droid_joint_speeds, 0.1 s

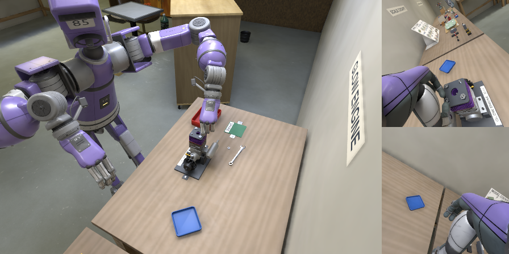R joints 124 80 -78 132 76 -82 53, 428 -272 262, 0 0 -100, 100 -1 0, 69, tips 15 5 125, 21 89 125, 4 89 126, -12 89 122. L joints 134 52 -116 104 112 -42 -21, 509 132 162, 0 1 -100, -46 89 1, 4, tips 18 -33 106, 18 -62 108, 6 -43 69, -10 -41 61. Torso joints 444. Base. Camera 876 -425 796, -46 58 -68, 79 61 -1

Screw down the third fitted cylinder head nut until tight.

[0.00, 0.00, 0.00, 0.01, 0.00, 0.00, 0.01, 0.28, 0.000, 0.000, 0.000, 0.000, 0.000, 0.000, 0.000, 0.000, 0.000, 0.000, 0.000, 0.000, 0.59, -0.12, -0.69, 0.56, -1.63, 0.36, 2.75, 0.96, 0.000, 0.000, 0.000, 0.000, 0.000, 0.000, 0.000, 0.000, 0.000, 0.000, 0.000, 0.000, 0.001, 0.000, 0.000, 0.00]
